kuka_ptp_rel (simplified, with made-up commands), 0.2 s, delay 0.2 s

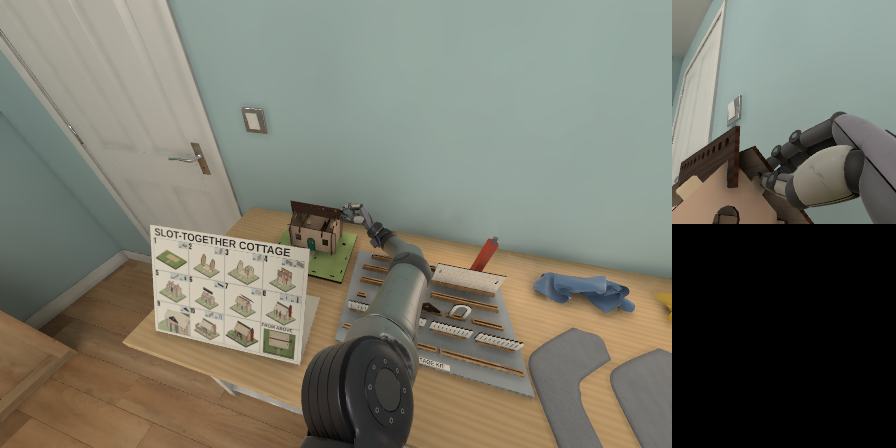R joints 126 114 16 37 -113 78 87, 220 -708 148, 100 5 -6, 8 -64 77, 0, tips 13 33 104, 19 45 105, 6 44 105, -8 36 47. Torso joints 749. Base. Head -75 40. Camera 72 -85 631, 20 -74 -64, -96 -27 0

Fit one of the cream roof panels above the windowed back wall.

PTP_REL {A1 -0.35, A2 0.74, A3 0.80, A4 1.44, A5 0.16, A6 0.04, A7 -1.23}
